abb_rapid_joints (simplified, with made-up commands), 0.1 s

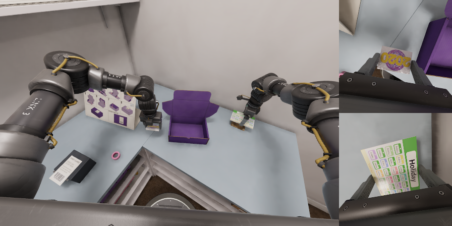R joints 89 30 -125 42 -64 25 -133, 638 -468 69, 0 0 -100, 87 -49 0, 106. L joints 96 15 -115 100 -66 -1 -11, 517 121 104, 7 0 -100, -8 -100 0, 77. Torso joints 768. Base. Head 3 48. Camera 129 4 662, 67 3 -74, 5 -100 0
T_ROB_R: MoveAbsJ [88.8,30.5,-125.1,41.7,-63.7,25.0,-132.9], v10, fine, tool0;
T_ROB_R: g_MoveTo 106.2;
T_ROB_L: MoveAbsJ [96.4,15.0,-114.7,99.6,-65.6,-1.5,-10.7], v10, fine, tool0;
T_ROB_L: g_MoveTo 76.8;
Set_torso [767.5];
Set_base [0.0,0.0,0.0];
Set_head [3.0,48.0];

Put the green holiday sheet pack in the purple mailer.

T_ROB_R: MoveAbsJ [89.4,30.3,-125.3,41.8,-64.4,25.4,-133.1], v60, fine, tool0;
T_ROB_R: g_MoveTo 96.5;
T_ROB_L: MoveAbsJ [96.4,15.0,-114.7,99.5,-65.6,-1.5,-10.7], v10, fine, tool0;
T_ROB_L: g_MoveTo 67.1;
